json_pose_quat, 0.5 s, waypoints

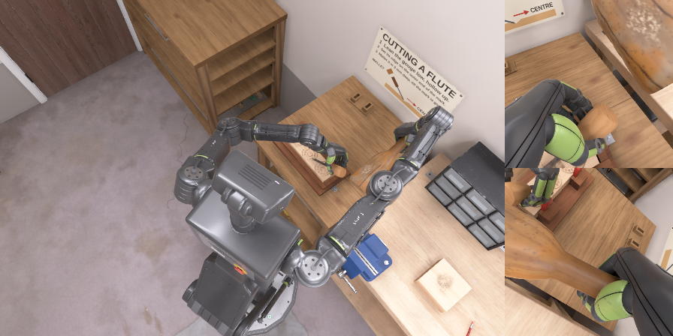R 637 -265 1078, -14 -34 -93, 27 89 -37, 0, tips 15 45 121, 22 48 125, 5 41 121, -12 47 122, -27 47 108. L 475 -100 985, -29 -38 -88, -90 43 11, 32, tips 16 -22 124, 21 -70 125, 4 -68 125, -13 -64 121, -27 -66 109. Base. Camera -173 -203 2278, 33 26 -91, 59 -81 -2
{"right": {"position": [0.637, -0.265, 1.078], "rotation": [0.042, -0.149, -0.971, 0.183], "gripper": 0.000, "thumb": [0.015, 0.045, 0.121], "index": [0.022, 0.048, 0.125], "middle": [0.005, 0.041, 0.121], "ring": [-0.012, 0.047, 0.122], "little": [-0.027, 0.047, 0.108]}, "left": {"position": [0.475, -0.100, 0.985], "rotation": [0.231, 0.529, -0.812, 0.082], "gripper": 0.032, "thumb": [0.016, -0.022, 0.124], "index": [0.021, -0.070, 0.125], "middle": [0.004, -0.068, 0.125], "ring": [-0.013, -0.064, 0.121], "little": [-0.027, -0.066, 0.109]}, "base": [0.000, 0.000, 0.000]}

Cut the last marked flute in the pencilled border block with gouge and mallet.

{"right": {"position": [0.658, -0.285, 1.079], "rotation": [-0.038, -0.226, -0.950, 0.212], "thumb": [0.022, 0.081, 0.099], "index": [0.016, 0.013, 0.101], "middle": [0.005, 0.037, 0.117], "ring": [-0.012, 0.047, 0.121], "little": [-0.026, 0.047, 0.108]}, "left": {"position": [0.448, -0.101, 1.021], "rotation": [0.212, 0.464, -0.857, 0.068], "gripper": 0.017, "thumb": [0.019, -0.059, 0.110], "index": [0.020, -0.048, 0.118], "middle": [0.004, -0.058, 0.122], "ring": [-0.012, -0.061, 0.120]}}
